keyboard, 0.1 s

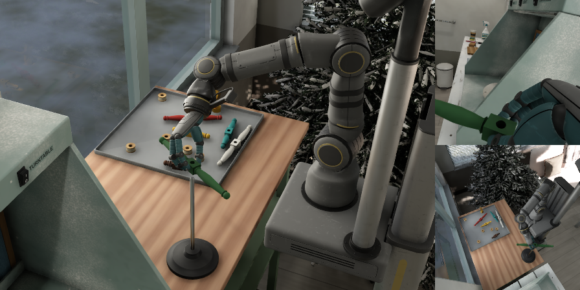R -38 850 1058, 24 80 -55, -82 -13 -55, 16, tips 14 26 104, 18 54 105, 3 55 105. Base. Camera 1149, 1 60 80, 100 -2 0

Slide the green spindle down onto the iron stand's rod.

> x15
